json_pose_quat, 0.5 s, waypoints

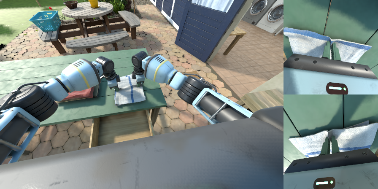R 613 -66 821, 1 8 -100, -100 -6 -1, 7. L 600 85 821, 0 -9 -100, 100 6 0, 6. Base. Head -10 55. Camera 166 -13 1339, 57 -10 -82, -17 -98 0
{"right": {"position": [0.613, -0.066, 0.821], "rotation": [0.032, -0.729, 0.684, 0.024], "gripper": 0.007}, "left": {"position": [0.600, 0.085, 0.821], "rotation": [0.031, 0.684, 0.728, -0.031], "gripper": 0.006}, "base": [0.000, 0.000, 0.000], "head": [-0.175, 0.959]}

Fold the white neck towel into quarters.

{"right": {"position": [0.613, -0.066, 0.858], "rotation": [0.030, -0.726, 0.687, 0.023], "gripper": 0.006}, "left": {"position": [0.600, 0.085, 0.857], "rotation": [0.029, 0.685, 0.728, -0.030], "gripper": 0.004}, "base": [0.001, -0.001, 0.000], "head": [-0.173, 0.959]}
